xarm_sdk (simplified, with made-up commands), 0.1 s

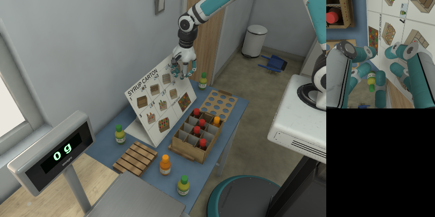R 597 -1 250, 7 -1 -100, 61 -79 5, 33, tips 0 -25 146, 23 -7 146, 14 20 147, -14 19 147, -23 -7 146. Base. Camera 201 803 870, 38 -62 -69, -85 -53 1
arm.set_servo_cartesian([597.3, -1.3, 250.1, 177.1, -3.2, 38.0])
arm.set_gripper_position(175)
arm.move_thumb(0.0, -24.6, 146.3)
arm.move_index(23.0, -7.1, 146.2)
arm.move_middle(14.0, 19.8, 146.5)
arm.move_ring(-14.3, 19.3, 146.6)
arm.move_little(-23.1, -7.3, 146.2)
base.move(0.0, 0.0, 0.0)

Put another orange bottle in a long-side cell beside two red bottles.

arm.set_servo_cartesian([646.8, -11.6, 273.1, 176.9, -3.8, 34.5])
arm.set_gripper_position(176)
arm.move_index(23.1, -7.1, 146.2)
arm.move_middle(14.0, 20.0, 146.5)
arm.move_ring(-13.7, 18.5, 146.7)
arm.move_little(-23.2, -7.4, 146.1)
base.move(0.2, 0.0, 0.0)
